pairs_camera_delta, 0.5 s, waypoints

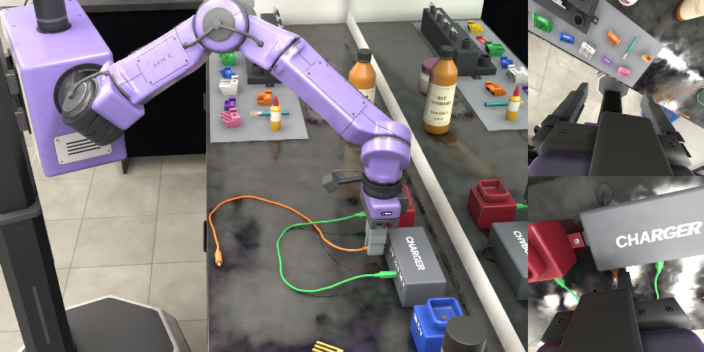R 201 125 1218, 0 83 55, 8 55 -83, 11. L -58 -416 1541, 1 83 56, 42 50 -76, 94. Base. Camera 817, -1 -83 -56

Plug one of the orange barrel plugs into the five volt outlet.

R: position x=+15 y=-1 z=+2 rotation rx=+0.0 ry=+0.4 rz=-0.5 grip=-11 | L: position x=+2 y=+1 z=+0 rotation rx=+0.0 ry=-0.1 rz=+0.1 | base forward=+0 left=+0 turn_left=+0.0
